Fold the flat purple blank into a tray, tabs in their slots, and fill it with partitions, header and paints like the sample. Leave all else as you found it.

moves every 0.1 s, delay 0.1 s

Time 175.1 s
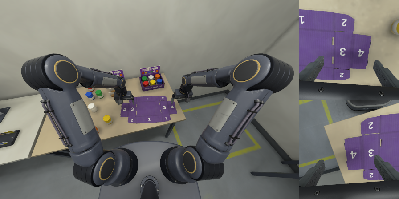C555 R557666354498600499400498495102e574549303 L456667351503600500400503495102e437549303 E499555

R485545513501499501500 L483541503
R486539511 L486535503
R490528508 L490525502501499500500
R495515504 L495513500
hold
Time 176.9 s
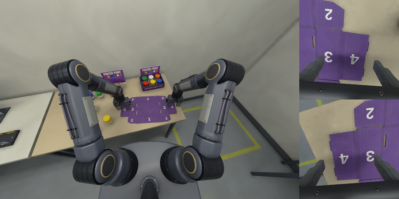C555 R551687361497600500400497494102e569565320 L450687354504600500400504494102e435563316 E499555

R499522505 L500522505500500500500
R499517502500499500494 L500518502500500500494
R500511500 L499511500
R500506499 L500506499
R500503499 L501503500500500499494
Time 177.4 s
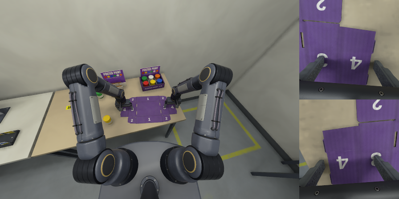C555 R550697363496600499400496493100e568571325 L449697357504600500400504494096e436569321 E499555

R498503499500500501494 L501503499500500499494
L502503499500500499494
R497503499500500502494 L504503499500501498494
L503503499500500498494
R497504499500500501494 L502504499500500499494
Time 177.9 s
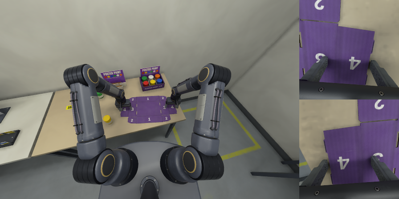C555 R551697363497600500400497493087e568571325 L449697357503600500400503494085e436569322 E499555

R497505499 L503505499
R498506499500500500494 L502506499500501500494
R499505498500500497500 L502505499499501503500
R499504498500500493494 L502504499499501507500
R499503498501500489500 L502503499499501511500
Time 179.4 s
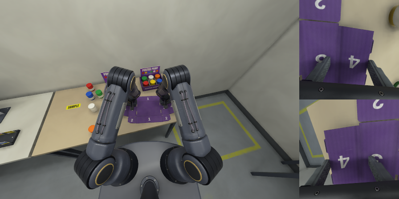C555 R549691364546589503411546494077e525572323 L451692358454589497411454494076e479572320 E499555

L500507499499501503504
R501508498500500498504
hold
R501509498500500499504
hold
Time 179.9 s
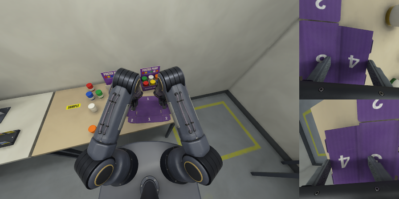C555 R549691364549587504413549494075e524573323 L451691358451587497413451494075e480573320 E499555

hold
hold
R501508498499500499517 L499507499499501501517
R502506498 L498506499
R503505498 L497504498
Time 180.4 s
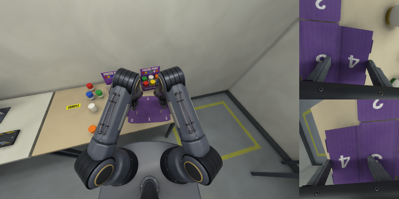C555 R549691364549587504413549494078e524572323 L451691358451587497413451494075e479572320 E499555

R503503498 L497502498
R500502498 L499501499
R502500498500500500500 L498499498500500500500
R502498498500500507500 L498497498501500493500
R502496497499500514511 L498496499501501486511
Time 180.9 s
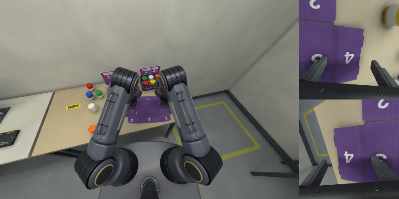C555 R551690363543590503410543494092e527570321 L449689357457590497410457494092e476570318 E499555

R499492495498496519500 L501493502500505481500
R495491493497490519500 L505491505499510480500
R488493490496481513500 L512493510498518486500
R482496486496473507500 L518496514497526491500
R478498483497469504500 L523498517496531495500
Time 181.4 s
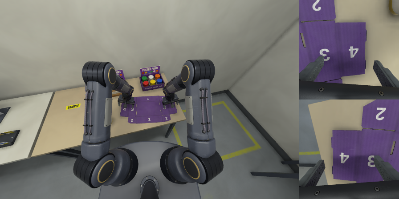C555 R546687359521598504407521469102e546561319 L454687361480598501404480519102e456563319 E499555

R477499482497469503500 L523498517496532495500
R476499482497469503500 L524499517496532495500
R476499482496469503500 L523500517496531495500
R476499482496469503500 L524500517496531495500
R476500481497469503500 L525499516496531495500
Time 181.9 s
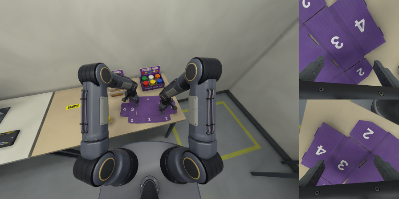C555 R533686349511599508442513419102e548558317 L467686371490600502432492573102e449569322 E499555

R476499481497469503500 L524499516496531495500
R476499481497469503500 L524499516497531495500
R476499481496469503500 L524499516497531495500
R477499482496470503500 L523499515497530496500
R481499484497475503500 L520499513497526496500
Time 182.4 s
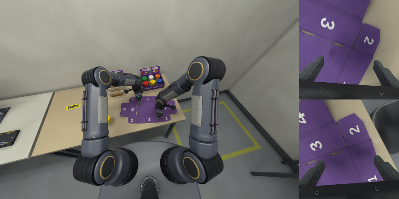C555 R521686340502600505493505400102e551558317 L479686380499600498480502598102e447578327 E499555

R485499487498480503500 L516499510497520497500
R491499492499489502500 L508499505499511498500
hold
R500500499500500500500
L500500499500500500500
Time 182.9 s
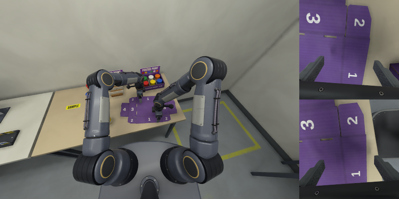C555 R518685338499600504507504400102e553559317 L482686382501600496494504600102e447582329 E499555

hold
R500500499
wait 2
R500500499
L500500498
R500500499
hold
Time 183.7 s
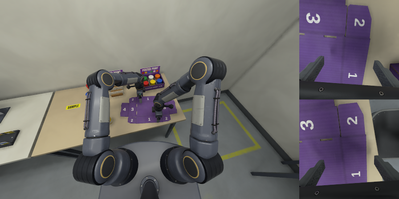C555 R518686338499600504506504400102e552559318 L482686381501600496494504600102e447582329 E499555

hold
R499512499e496510508 L500511500
R499523500 L500522501500500501500
R499527500 L500527501
R500522500501500500494 L500522500500500500494
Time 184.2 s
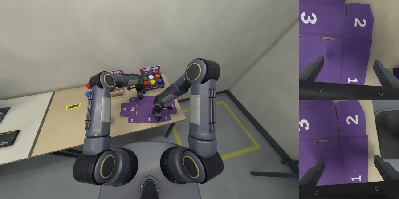C555 R517693338499600503506504400102e549564321 L482693382500600496494504600102e449588331 E499555

R500515499 L500515498
R500508499 L500508499
R499504501501500500494
R499505501 L500504499
R499505503502500500494 L500504497499500500494
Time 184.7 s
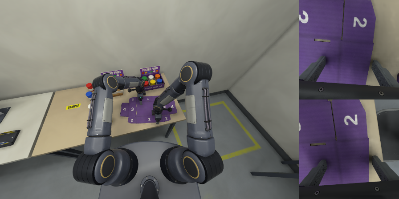C555 R517697338500600503507503400093e546567324 L482697383500600497494503600096e449590333 E499555

hold
R500505502501500501494 L500504498499500500494
L500505498
R500506501501500500494 L500506498499500500494
R500507501500500500500 L500507498500500500500
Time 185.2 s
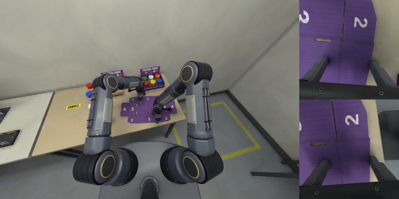C555 R517697338500600503507503400083e547567324 L482697383500600497494503600084e449591333 E499555

R500507501497500500494 L500506497503500501494
R500506501494500500500 L500505497507500501500
R500504501488500499500 L500504498511500501494
R500503501484500499500 L500503498514500501500
R500502501483500499500 L500502498515500501500
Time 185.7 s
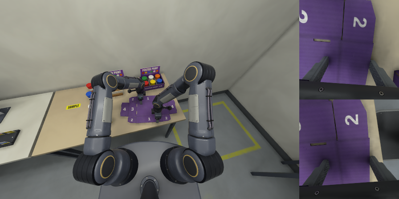C555 R517696339501600492507492401083e554571327 L482696384499600509494491599084e450584331 E499555

R500502501483500499504 L500502498516500501500
R500502501482500500500 L500502498517500501500
R500502501482500500500 L500503498516500501504
R500503501484500500504 L500504498514500501500
R500505500487500500500 L500505498511500501504
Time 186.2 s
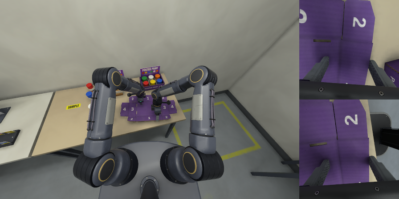C555 R517693339502595468506468405081e561580331 L482693383498595533494467594081e461573326 E499555

R500506499492500500504 L500506499508500501500
L500507500504500501504
hold
hold
hold
R500507498496500500512 L500507501502500500512
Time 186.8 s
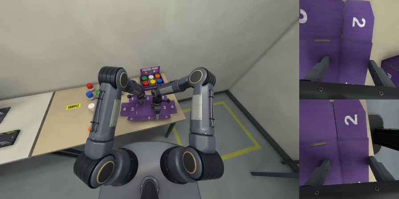C555 R517692340502593464506464407080e561581332 L482692383497593537494463593080e466571324 E499555

R500506497 L500506501
R500504496 L500504502
R500502494 L500503504
R501500493 L500501503
R500499495499500500494 L500500503501500500500
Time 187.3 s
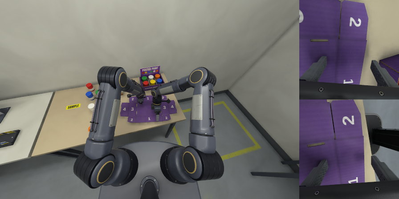C555 R517691338503593463506463407091e561580331 L482691383497593537494463593091e465571323 E499555

R500493496505500501500 L501499505495500500500
R499488499511500502494 L502498507488500499494
R496491512515501504500 L506499507483500499500
R492498524516501507494 L513500505481500498500
R491504531516501509494 L520502505480500498500
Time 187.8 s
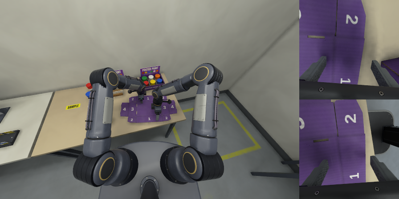C555 R516689342497598481507482402086e563572326 L485691386498599515494484599087e453581329 E499555

R492506531515501509500 L522503505480500498494
R493510525512501507500 L522504504481500499500
R495513516508501504500 L518503503484500499494
R497514508504500502494 L511502501491500499500
R499512502501500501494 L502500500497500500497
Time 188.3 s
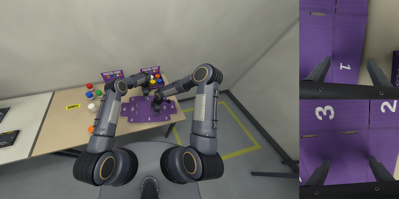C555 R512694353486599499507500400080e562575327 L494693388500599486494514599075e460601334 E499555

R500510499 L499499499500500500500
R500508498
R500509498
R500512499501500500494
hold
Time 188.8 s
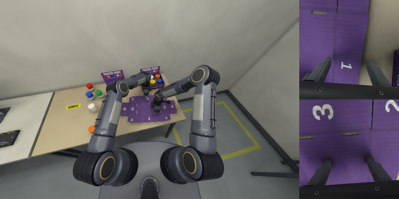C555 R512696354486599499506500400073e561576329 L494693389500599486494514599072e460602335 E499555

R500512499 L500500500
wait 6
L499499500
hold
hold
R500512499500500501504
hold
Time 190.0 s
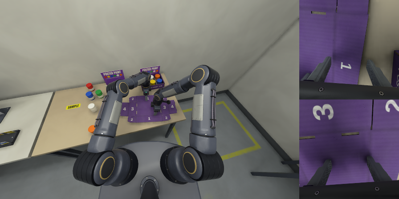C555 R512696354486599499506500400072e561576329 L494693389500599486494514599072e460602335 E499555

hold
L500500500
hold
R500512499501500500504
hold
hold
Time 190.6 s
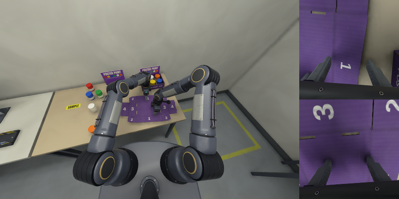C555 R512696354486599499506500400071e561576329 L494693389500599486494514599072e460602335 E499555

hold
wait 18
R500512498500500501490 L501504496
L502508491
L502507489
L500502490
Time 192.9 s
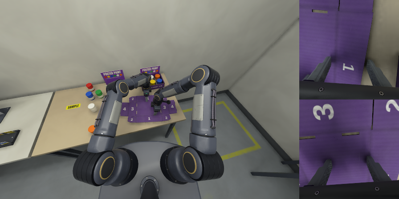C555 R512696354486599499506500400071e562576329 L495695386500599486494514599072e460601335 E499555

L500496492
R500512498500500500481 L500491493
L500487491497501500500
L501485489495501499500
L501484488495500497500
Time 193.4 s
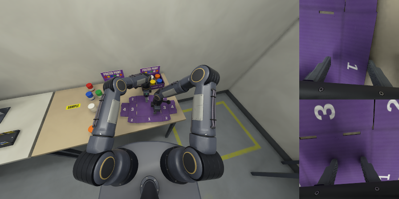C555 R512696354486599499507500400047e561576329 L495691383501599484494516599074e458596334 E499555

L501485486495500493500
L500486480494501489500
L500489473494501487500e465489497
L500495469496501487500
L501502469498500488500
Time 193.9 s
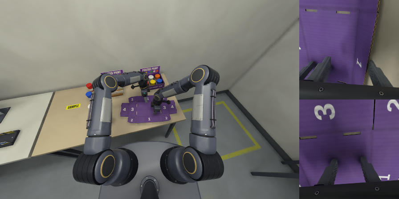C555 R512697354486599499507500400047e561576329 L495685374518596478498522597073e444589332 E499555

L501504473499500492500
L501506474
L501510478498501500500
L501512482
L501512487
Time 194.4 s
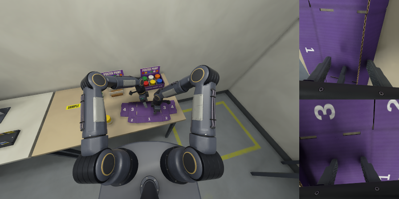C555 R512697354487599499507500400047e561577329 L496687364525594479500522598073e438586330 E499555

L500511490
hold
L500507495
L500500500
L499493507
